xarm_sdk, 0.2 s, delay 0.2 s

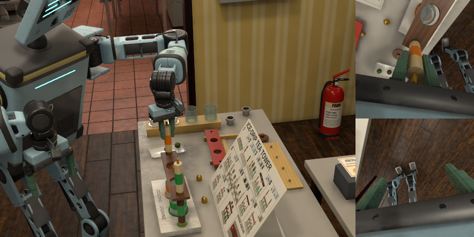R 419 -270 317, 0 0 -100, -10 -100 0, 110. L 444 205 234, 0 0 -100, -48 -88 0, 24. Base. Camera 1336 -854 1055, -55 69 -48, 80 60 -6
right.set_servo_cartesian([419.4, -270.0, 316.7, 180.0, 0.0, -5.6])
right.set_gripper_position(850)
left.set_servo_cartesian([443.6, 205.1, 234.1, 179.9, 0.1, -28.7])
left.set_gripper_position(186)
base.move(0.0, 0.0, 0.0)

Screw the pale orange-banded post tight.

right.set_servo_cartesian([419.2, -270.0, 316.8, 180.0, 0.0, -5.6])
left.set_servo_cartesian([444.2, 205.3, 234.1, 180.2, 0.3, 2.2])
left.set_gripper_position(302)
